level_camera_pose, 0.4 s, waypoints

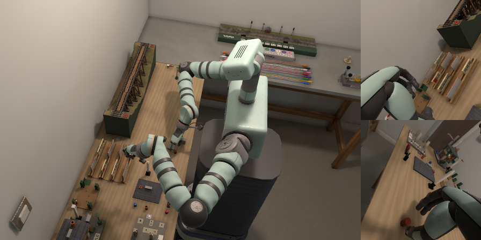R 69 1345 952, 0 100 0, -64 0 -76, 33, tips 13 16 104, 18 62 105, 3 62 105. L -112 1161 753, 0 100 0, 91 0 -42, 27, tips 13 -12 91, 13 -67 91, 5 -36 62. Base. Camera 1394, 5 76 64, 100 -7 0
R517836488500600500436500424033t500500500i500500500m500500500 L472790438500600500591500458027t500500500i500500500m500500500 B500500500

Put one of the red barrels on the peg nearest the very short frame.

R517842488500600500436500424018t500506500i500494500m500495500 Lt500499500
